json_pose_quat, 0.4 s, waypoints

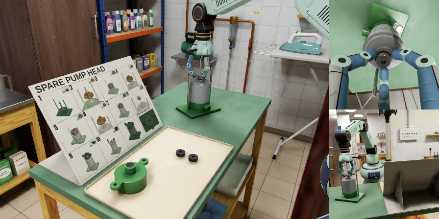R 567 -202 965, 0 0 -100, 76 -65 0, 32, tips 0 -24 147, 21 12 146, -21 12 146. Base. Camera 147 805 1296, 46 -78 -42, -86 -51 1
{"arm": {"position": [0.567, -0.202, 0.965], "rotation": [0.002, -0.907, -0.421, 0.002], "gripper": 0.032, "thumb": [0.000, -0.024, 0.147], "index": [0.021, 0.012, 0.146], "middle": [-0.021, 0.012, 0.146]}, "base": [0.000, 0.000, 0.000]}

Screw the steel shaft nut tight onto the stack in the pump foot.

{"arm": {"position": [0.568, -0.202, 0.965], "rotation": [0.002, -0.616, -0.788, -0.002], "gripper": 0.033, "index": [0.022, 0.012, 0.147]}}
